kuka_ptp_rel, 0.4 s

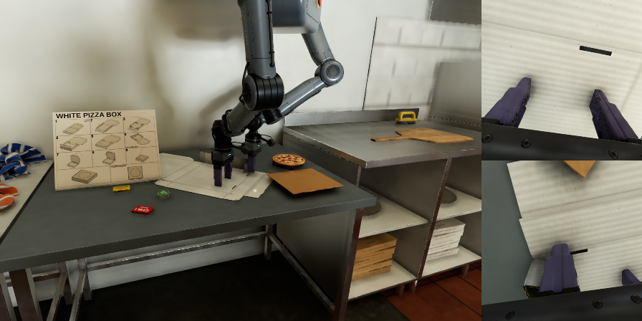R joints -34 4 -29 94 19 -59 10, 135 -91 25, 0 6 -100, 0 100 6, 0. L joints -14 8 -45 83 11 -67 35, 204 46 15, 0 0 -100, 0 100 0, 80. Torso joints 682. Base. Camera -279 1043 461, 36 -88 -31, -92 -39 2

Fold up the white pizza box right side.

R: PTP_REL {A1 1.83, A2 4.90, A3 -9.31, A4 5.60, A5 12.65, A6 -5.95, A7 -1.98}
